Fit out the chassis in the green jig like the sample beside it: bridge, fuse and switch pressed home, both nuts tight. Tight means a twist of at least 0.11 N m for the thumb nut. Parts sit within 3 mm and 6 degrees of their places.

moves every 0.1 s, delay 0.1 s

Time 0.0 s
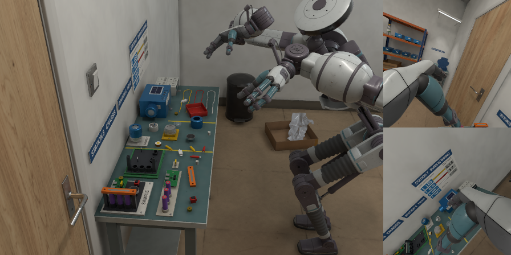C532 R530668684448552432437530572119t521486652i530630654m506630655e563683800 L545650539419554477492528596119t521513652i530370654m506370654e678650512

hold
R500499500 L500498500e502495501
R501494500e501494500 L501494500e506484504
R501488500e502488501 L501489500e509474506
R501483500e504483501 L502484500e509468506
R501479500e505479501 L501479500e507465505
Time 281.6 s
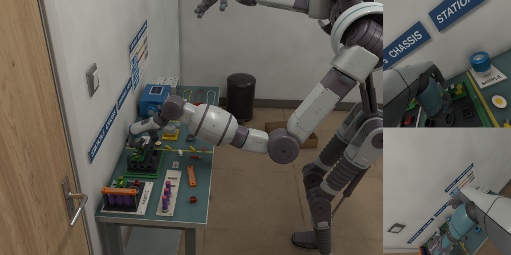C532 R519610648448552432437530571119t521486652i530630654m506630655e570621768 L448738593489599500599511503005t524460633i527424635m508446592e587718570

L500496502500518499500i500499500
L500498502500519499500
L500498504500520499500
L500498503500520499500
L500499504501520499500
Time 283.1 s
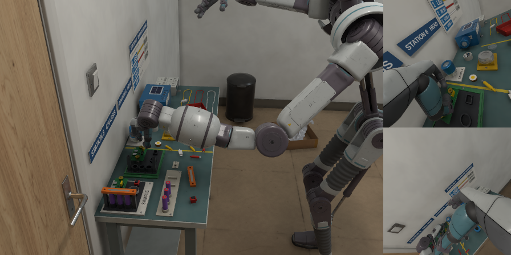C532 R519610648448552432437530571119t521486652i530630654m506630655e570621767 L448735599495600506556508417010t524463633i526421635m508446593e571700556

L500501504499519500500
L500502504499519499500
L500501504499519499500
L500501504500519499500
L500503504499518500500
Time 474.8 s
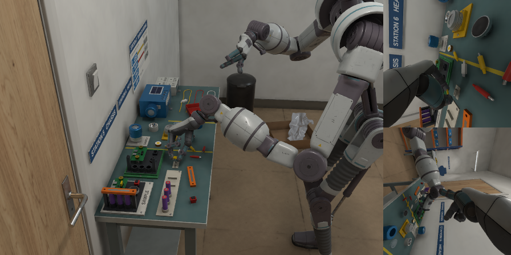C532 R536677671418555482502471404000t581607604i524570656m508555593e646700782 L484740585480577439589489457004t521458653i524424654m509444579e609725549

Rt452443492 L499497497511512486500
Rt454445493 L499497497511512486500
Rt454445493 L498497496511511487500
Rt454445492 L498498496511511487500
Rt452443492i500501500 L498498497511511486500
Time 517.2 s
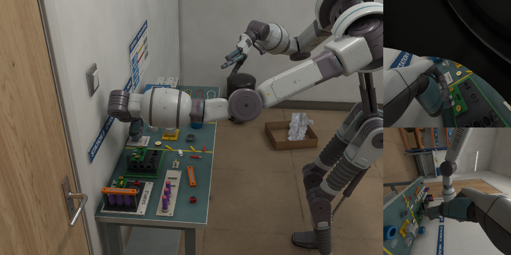C532 R536677671418555482501471404056t564515651i520628653m508555593e646700782 L445725593500600500490500400000t525450631i529436632m509446583e547670565

Rt481485497i501502499 Lt499506502i499492503m500500508
Rt494496500 Li498492504m500500508
Lm500500508
Lm500499505
R500500499t499501501 Lt500500501
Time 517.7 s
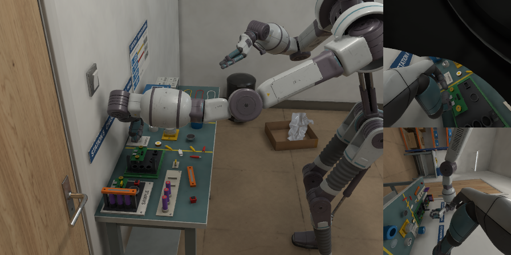C532 R536677671418555482502471404085t523485650i521626654m508555593e646700782 L445725593500600500490500400000t524456632i527428636m509446590e547670565

R500499497499499501500t499500501i500505499 Li500501500
R500498494498497502500t499501501
R499498490498496503500e498504496 Lt500499500
R499497487497495503500i500501500e497507493
R499496484496494504500e496509491
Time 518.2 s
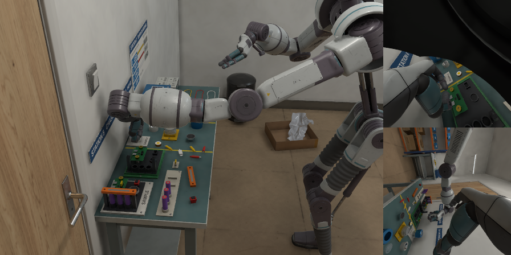C532 R535676668418552477506469405086t522486651i521630652m508555593e646701781 L445725593500600500490500400000t524455633i527428636m509446593e547670565

R498494483495493506500e496508491 Li500501500
R497493481494493507500e496509490
R497490480493493508500e495510488
R496489479492493508500e494511487
R495488478490494509500e494512485
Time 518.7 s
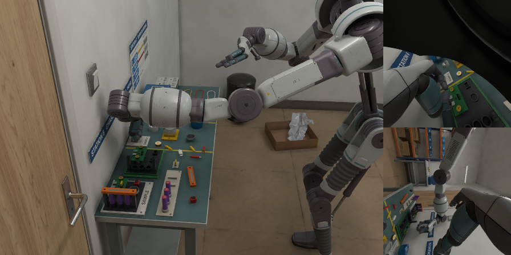C532 R534671658416540463521461410086t522486651i521630653m508555593e644705776 L445725593500600500490500400000t524455633i527429636m509446593e547670565

R493485479489495510500e493513484
R491483480488497511500e492514483
R489483482488498511500e492514481
R486483483487500511500e492514479
R483483486487503510500e492514478
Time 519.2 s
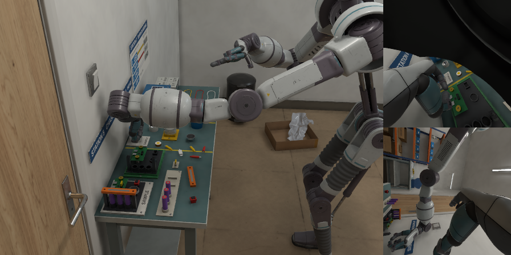C532 R530663648414517452534449421086t522486651i521630653m508555593e640712767 L445725593500600500491500400000t524455633i527429636m509446593e548670565

R480486488486506509500e491515477
R478488491487508508500e491515475
R474493494488510506500e491515474
R472496495489512504500e491515472
R470503495491514502500e491514471
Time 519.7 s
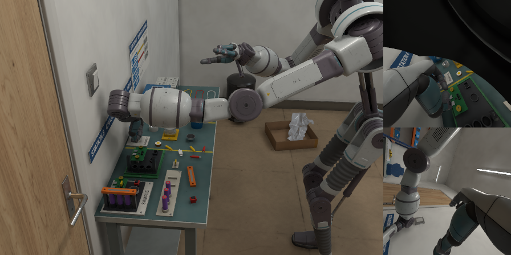C532 R518656643408495462532436430086t522486651i521630653m508555593e635718756 L445725593500600500490500400000t524455633i527429636m509446593e548670565

R469508495493515500500e491513471
R469515494495515497500e491512471
R470522492497515494500e491511472
R471529490500514491500e490509473
R474534487503513490500e491508473
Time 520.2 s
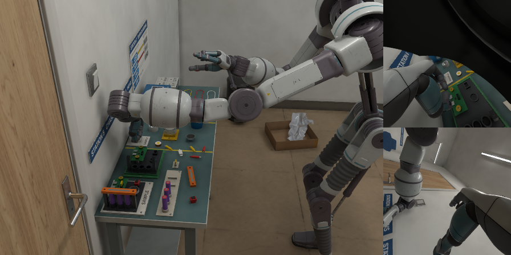C532 R502663641401497487511429431086t522486651i521630653m508555593e630725741 L445725593500600500490500400000t524455633i527429636m509446593e548670565

R477538483506512488500e491508473
R481541479508510487500e490506473
R486543476509507486500e490505474
R490544473511504486500e491504476
R495543471512502486500e491503476
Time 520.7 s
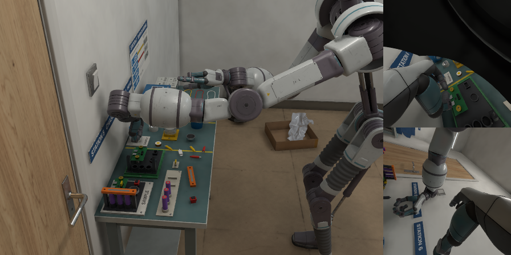C532 R492684632402518504485439423086t522486651i521630653m508555593e626729726 L445725593500600500490500400000t524455633i527429636m509446593e547670565

R499541468513500486500e491502477
R503540468513498486500e491502478
R506538468513496487500e491501480
R508535468512494488500e492501481
R510530469512493489500e493500482
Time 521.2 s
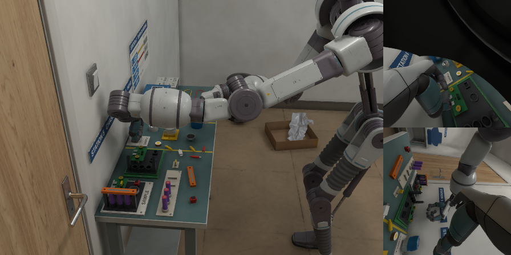C532 R493705616408538509476463410086t522486651i521630653m508555593e622731714 L445725593500600500490500400000t524455633i527429636m509446593e548670565

R511527471511493490500e494500483
R512523473510492492500e494500486
R512520476508492493500e495500488
R511517479507493494500e496500490
R509512483506494495500e496499491
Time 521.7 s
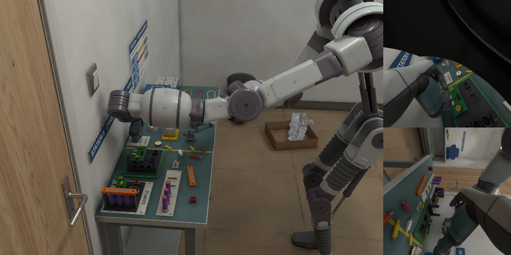C532 R500718602413549505484482403086t522486651i521630653m508555593e620731706 L445725593500600500490500400000t524455633i527429636m509446593e548670565

R508510486505495496500e497499493
R506508490503496497500e498499495
R504505494e499500497
R502502497501499499500e499500499
Re499500500
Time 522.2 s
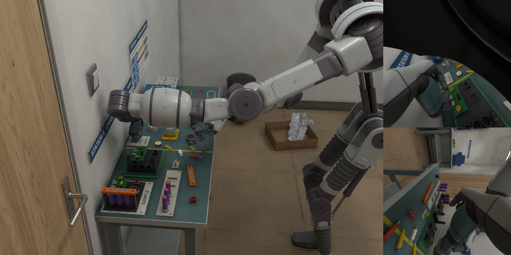C532 R503723596415553503490489401086t522486651i521630653m508555593e619731702 L445725593500600500490500400000t524455633i527429636m509446593e547670565

hold
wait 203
Rt500503501
R499500499t499510502i500496501
R498501499t499513502i500493502
R497501498t500514501i500491502
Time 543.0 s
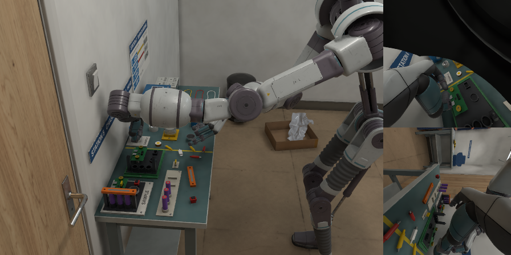C532 R503723596415553503490490401084t522488652i521630653m508555593e618731702 L445725593500600500490500400000t524455633i527429636m509446593e547670565

R496502497t500511500i500490501
R496502496t500510499i500489500
R495503496t500509500i500490500
R495503495t500510500i500490500
R494503495t500511500i500490500
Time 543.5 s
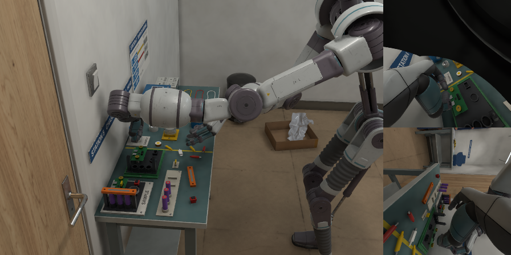C532 R501724595415553503490490401054t521509653i521612655m508555593e617730701 L445725593500600500490500400000t524455633i527429636m509446593e547670565

R493504494t500510500i500490500
R492505494t500509500i500490500
R492506493t500509500i500489500
R492507493499500501500t500508500i501489500
R491508492t500508500i501489500
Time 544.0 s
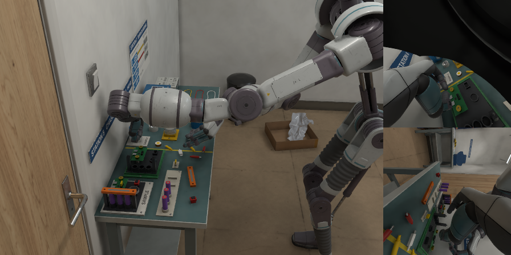C532 R497726591415553503490490401031t521524653i521596655m508555593e615729698 L445725593500600500490500400000t524455633i527429636m509446593e547670565

R491509492t501508498i502489498m500500499
R491509492t500498500i500499500m500499500
R492511493t500499500i500499500m500500501
R493511494t500504499i500495499m500500499
R493510495t502524494i503477493m500500497
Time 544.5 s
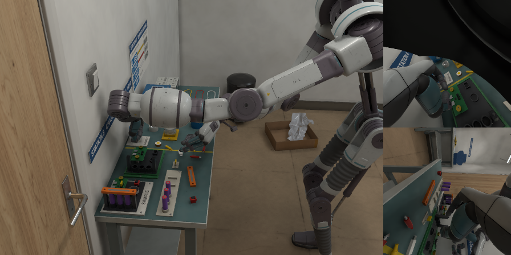C532 R493730588415552503490489401019t522530653i523585654m508554593e613729694 L445725593500600500490500400000t524455633i527429636m509446593e547670565

R494509496t500501501i500501501m500501500
R494509496t500506499i500496499m500500499
R495509497500499501500t499488503i498513503m500500502
R496508497
R497507498
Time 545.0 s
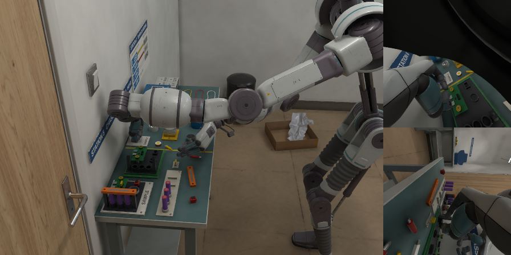C532 R490735585415552502491489401006t522539652i524577653m509554592e612728692 L445725593500600500490500400000t524455633i527429636m509446593e547670565

R498506498
R498506499
R498504499
R499503500
R499503500
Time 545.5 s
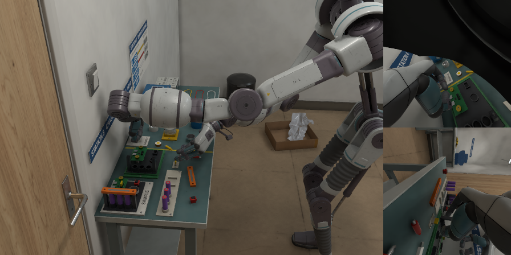C532 R488738585414552502491489401018t521532653i523584654m509554593e612728692 L445725593500600500490500400000t524455633i527429636m509446593e547670565

hold
hold
hold
R498503500501500499500
R495507501
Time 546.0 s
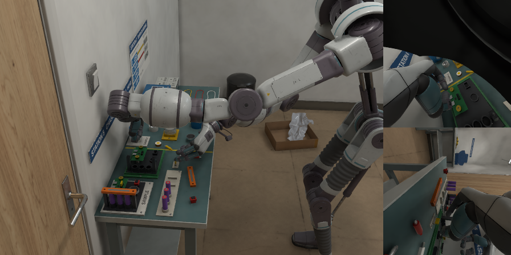C532 R488739585414552502491489401018t521532653i523584654m509554593e612728692 L445725593500600500490500400000t524455633i527429636m509446593e547670565

R494511501502500499500
R495513501
R496512500501499500500
R498510500
R499506500
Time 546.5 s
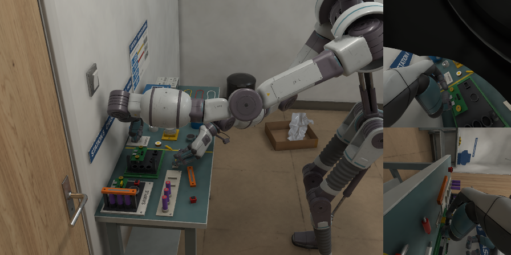C532 R486744585415552503491491401018t521532653i523584654m509554593e610727691 L445725593500600500490500400000t524455633i527429636m509446593e547670565

R500505500
hold
hold
R500500500
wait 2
R501500500
Rt500503500
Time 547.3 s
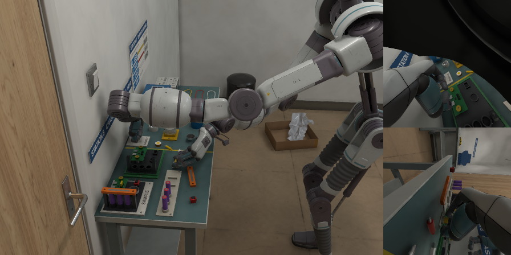C532 R486746585415552502492491401018t521532653i523584654m509554593e610727692 L445725593500600500490500400000t524455633i527429636m509446593e547670565

Rt500506500i500497500
hold
Rt500505500i500497500
Rt500504500i500497500
Rt500504500i500497500
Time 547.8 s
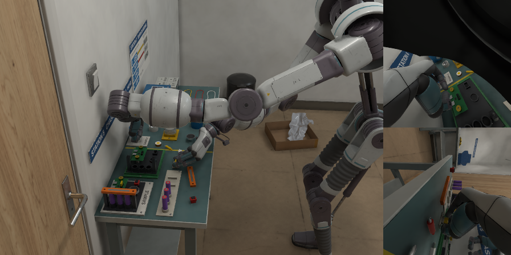C532 R486746585415552502492491401010t522538653i523582654m509554593e610727692 L445725593500600500490500400000t524455633i527429636m509446593e547670565

Rt500504500i501496500
Rt500504500
Rt500499500i501496500
Rt500502499i500499500
Rt500507498i500495499m500500497
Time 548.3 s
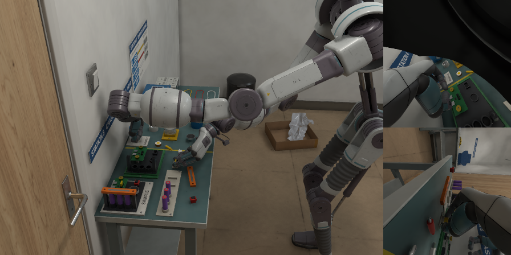C532 R486746585415552502492491401005t521540654i524578655m509554593e610727692 L445725593500600500490500400000t524455633i527429636m509446593e547670565

Rt501512496i501491497m500499496
Rt501512497i501490497
Ri502489497m500500496
Rm500500496
Rm500500496
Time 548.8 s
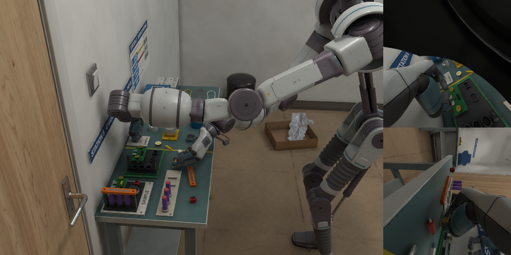C532 R486746585415552502492491401002t521543653i524577655m509554588e610727692 L445725593500600500490500400000t524455633i527429636m509446593e547670565

Ri501490497m500500496
hold
Rt502513496i501488496m500500496
R500498500i502488496m500500496
R500496500m500501497
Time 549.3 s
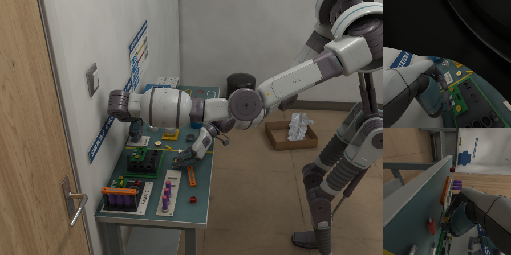C532 R486746585415552502492491401002t521543653i524577654m509554582e610727692 L445725593500600500490500400000t524455633i527429636m509446593e547670565

R500494500m500501498
R500494500
R500493500
R500494500
R500495500
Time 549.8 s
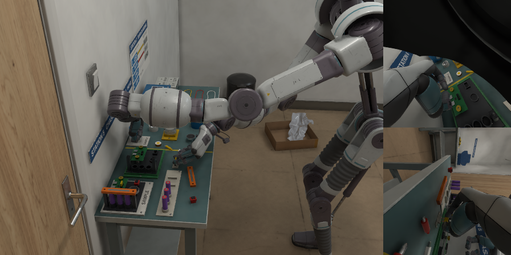C532 R486743585415552502492491401003t521543653i524577654m509555579e609727692 L445725593500600500490500400000t524455633i527429636m509446593e547670565

R500497500e501500497
R500498500e501501497
hold
hold
hold
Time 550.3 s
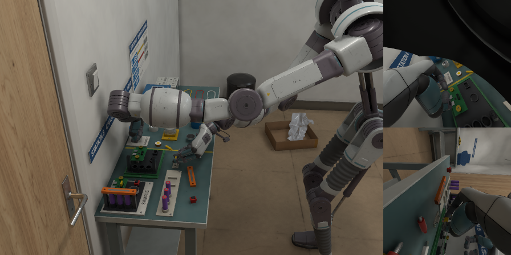C532 R486742585415552502492491401003t521543653i524577654m509555579e609727691 L445725593500600500490500400000t524455633i527429636m509446593e547670565

R498492501501500500500
R494486502502500499500
R486481504503500499500
R478482507505500499500
R472485509506500499500
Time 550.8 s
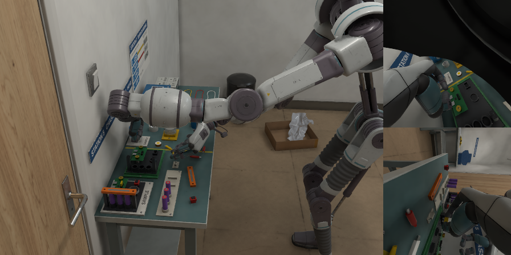C532 R482737586415553504492495400003t521543653i524577654m509555579e605725692 L445725593500600500490500400000t524455633i527429636m509446593e547670565

R469489510506500499500
R469493509506500499500
R469496509506500499500
R468498509506500500500
R467501510505500500500
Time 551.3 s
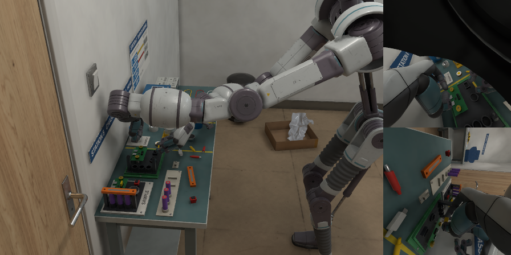C532 R468733590416553509492505400003t521543653i524577654m509555579e591715692 L445725593500600500490500400000t524455633i527429636m509446593e548670565

R468504508504500499500
R469506507504500499500e472474502
R475507505e476477503
R481506505
R491505502
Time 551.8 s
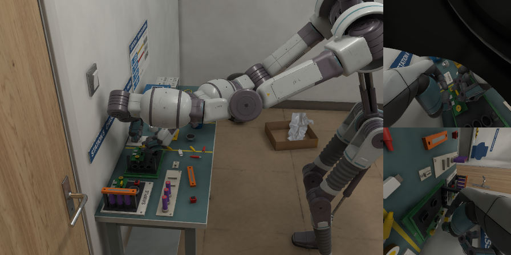C532 R452735595416552514491512401003t521543653i524577654m509555579e578704692 L445725593500600500491500400000t524455633i527429636m509446593e548670565

hold
R500500499
R501500500501500500500
R500501500
R500500500
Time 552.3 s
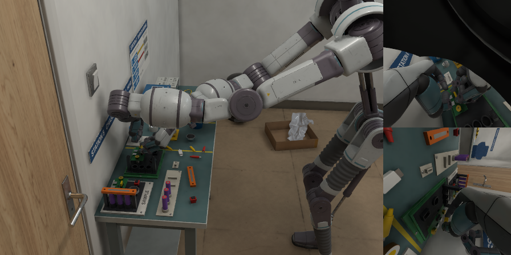C532 R450736595416553514492513401003t521543653i524577654m509555579e577702692 L445725593500600500490500400000t524455633i527429636m509446593e548670565

R500501499
R500502499502499500500t503513496m500501500e496495502
R500504499e494493504
R499505500e494493505
R500506500500500500500e496496504
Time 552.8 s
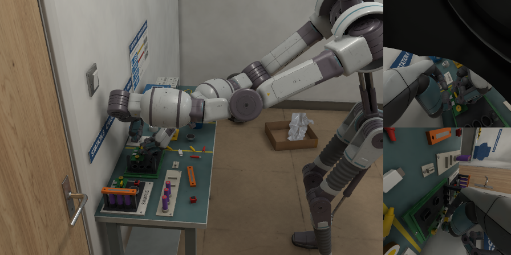C532 R450737595416552514492515401003t522543653i524577654m509556579e576701692 L445725593500600500490500400000t524455633i527429636m509446593e547670565

R500505500
R500502500
R500502500
hold
hold
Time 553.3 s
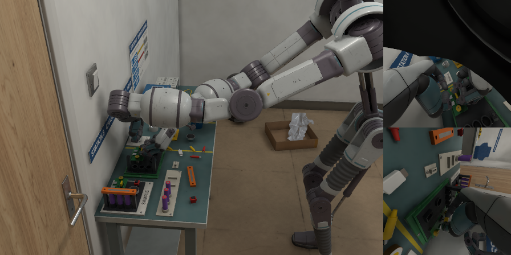C532 R450739595416552514492515401003t522543653i524577654m509556579e575700693 L445725593500600500490500400000t524455633i527429636m509446593e547670565

hold
hold
R500501500
R500501499
hold
R499502499499500500500
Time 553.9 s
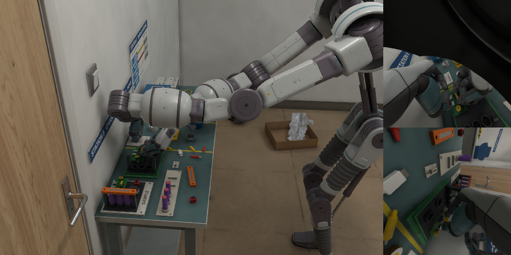C532 R450739594416552514492515401003t522543653i524577654m509556579e575700693 L445725593500600500490500400000t524455633i527429636m509446593e547670565

R499502499496500500500
R500501500493500501500
R500501502490500501500
R500501503488500501500
R500501503489500501500
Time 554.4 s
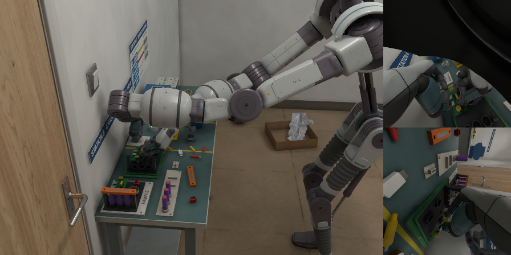C532 R450739594415552510492506401003t521543653i524577654m509556579e577702694 L445725593500600500490500400000t524455633i527429636m509446593e547670565

R500501503491500501500
R500501502495500501500
hold
hold
R499499500501500499500
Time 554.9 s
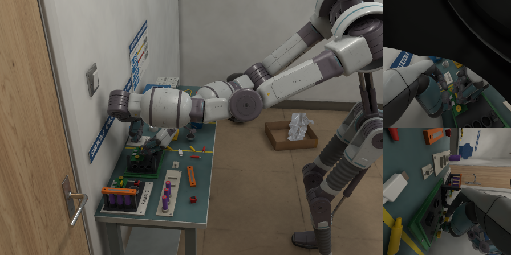C532 R450739595415552504492494401003t521543653i524577654m509556579e579704697 L445725593500600500491500400000t524455633i527429636m509446593e548670565

R499498499504500498500
R498497498509500498500
R498497497513500498500
R499498498513500499500
R499498498510501499500
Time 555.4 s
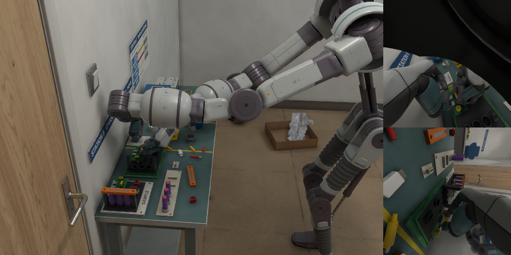C532 R450738595416553509492505400003t522543653i524577654m509556579e576701695 L445725593500600500490500400000t524455633i527429636m509446593e547670565

R500502499
R500502499
R500503501
R500502500
hold
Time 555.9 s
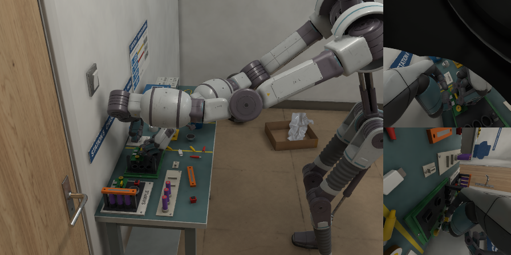C532 R450738595416553515491514401003t522543653i524577654m509556579e575700692 L445725593500600500490500400000t524455633i527429636m509446593e547670565

R500502500
hold
hold
hold
R500500500
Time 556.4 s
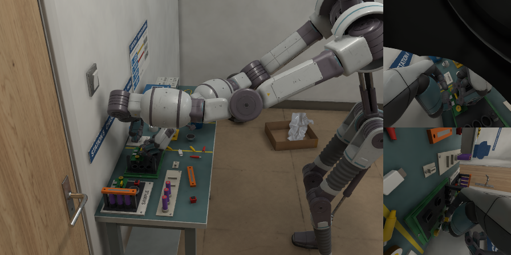C532 R450739595416553515491514401003t522543653i524577654m509556579e575700692 L445725593500600500490500400000t524455633i527429636m509446593e547670565

hold
hold
hold
hold
R501500500
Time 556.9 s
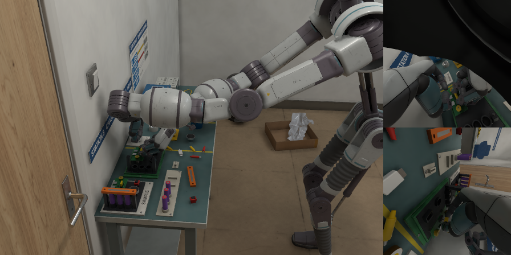C532 R450739595417553515491514401003t522543653i524577654m509556579e575700692 L445725593500600500490500400000t524455633i527429636m509446593e547670565

hold
R500501500
hold
R500502500
hold
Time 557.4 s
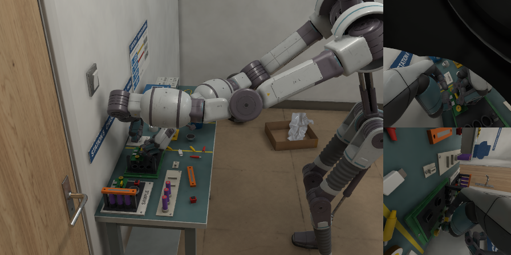C532 R450739595416553515491514401003t523543653i524577654m509556579e575700692 L445725593500600500490500400000t524455633i527429636m509446593e547670565

hold
hold
hold
R499502500
hold
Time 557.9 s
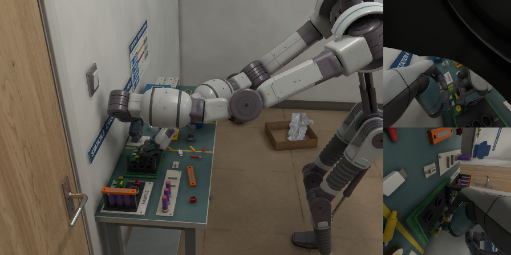C532 R450739595416553515491514401003t523543653i524577654m509556579e575700692 L445725593500600500490500400000t524455633i527429636m509446593e547670565

R500502500
R500501499499499500500t501513496
R500501499498499500500
R500501499497500500500
R500501500495500500500
